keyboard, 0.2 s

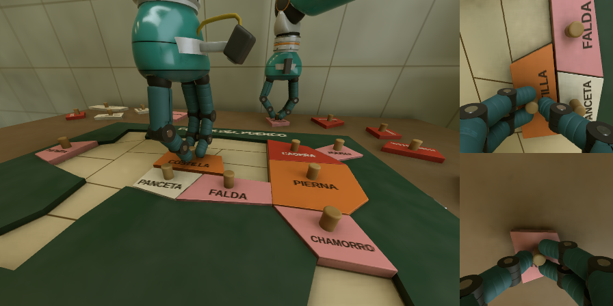R 136 106 446, 1 100 0, 100 -1 -5, 5, tips 0 -12 145, 12 10 147, -12 9 147. L -57 96 193, 1 100 0, -38 0 -93, 2, tips 0 9 146, 12 -9 147, -12 -10 146. Base. Head 0 28. Camera 132, 0 47 88, 100 0 0

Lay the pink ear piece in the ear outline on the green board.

R> x5 thumb 0 -1 0 index 0 2 0 middle 0 2 0 L> f2 s1 x1
